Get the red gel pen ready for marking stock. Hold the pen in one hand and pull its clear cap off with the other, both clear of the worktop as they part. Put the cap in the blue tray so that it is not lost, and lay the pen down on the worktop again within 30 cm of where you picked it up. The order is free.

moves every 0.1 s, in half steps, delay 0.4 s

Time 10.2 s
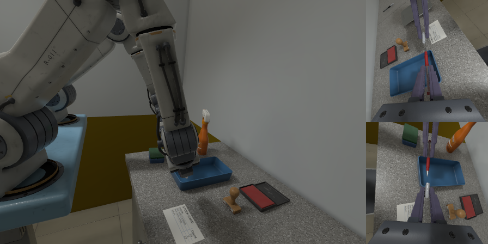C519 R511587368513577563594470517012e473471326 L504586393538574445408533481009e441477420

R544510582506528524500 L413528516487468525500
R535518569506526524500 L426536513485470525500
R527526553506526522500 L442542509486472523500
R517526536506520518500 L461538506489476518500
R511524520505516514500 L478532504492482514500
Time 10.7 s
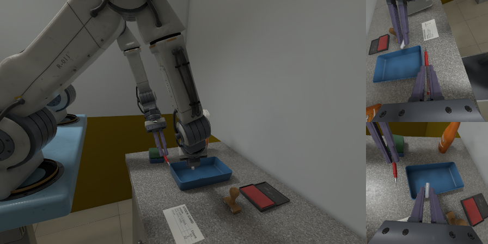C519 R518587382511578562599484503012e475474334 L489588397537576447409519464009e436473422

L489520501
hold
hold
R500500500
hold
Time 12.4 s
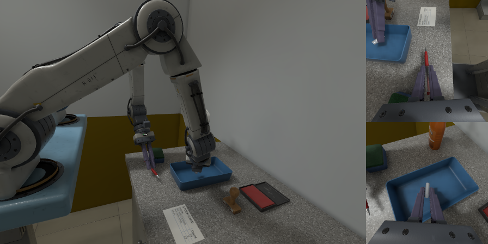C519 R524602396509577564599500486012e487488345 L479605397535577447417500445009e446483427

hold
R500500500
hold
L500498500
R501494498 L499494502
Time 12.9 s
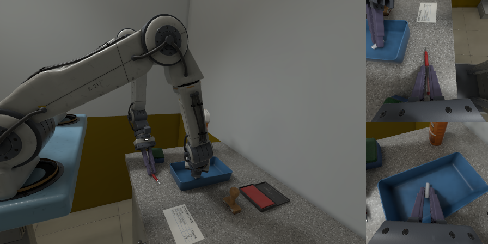C519 R524608398510577564599500486023e489492347 L480609395535577447417500445020e450487427

R499486496 L497486503
R499466489 L493466511
R497442481500500500510 L490442516500500500510
R495414472 L485414525
R493394463500500500540 L480394530500500500540
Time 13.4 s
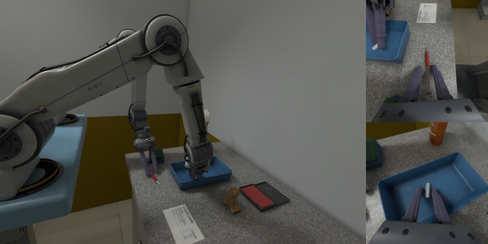C519 R524607398509577564599500486026e489492347 L480609396535577446417499445028e450487427

R492384459500500500540 L476384535502500501539
R493386457500500500514 L474388536502500501514
R493406463 L479408532
R496432470499500502500 L483434524
R497462481 L490462514
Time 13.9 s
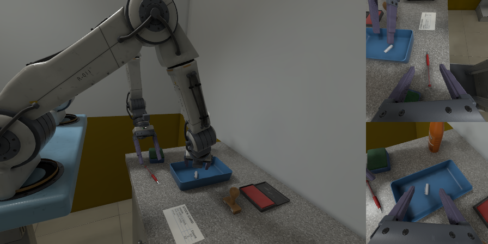C519 R523594393510576564599499486076e483483342 L478595400535576446417500445077e440477427

L494480507
hold
R500498500
hold
hold
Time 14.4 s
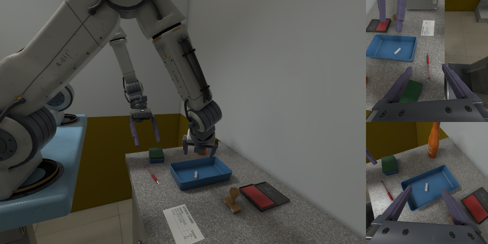C519 R522578387509577564599500485079e473472335 L474580405535577447417500445080e423465424

hold
hold
hold
hold
hold
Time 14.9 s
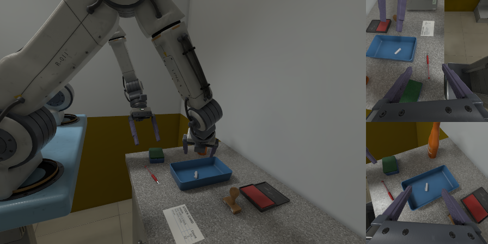C519 R522578387509577564599500485079e472472335 L474579405535577447417500445080e422465424

hold
hold
hold
hold
hold
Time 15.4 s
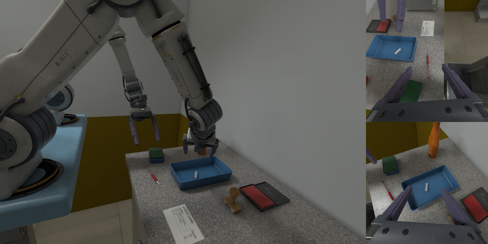C519 R522578387509577564599500485079e472472335 L474579405535577447417500445080e422465424

done
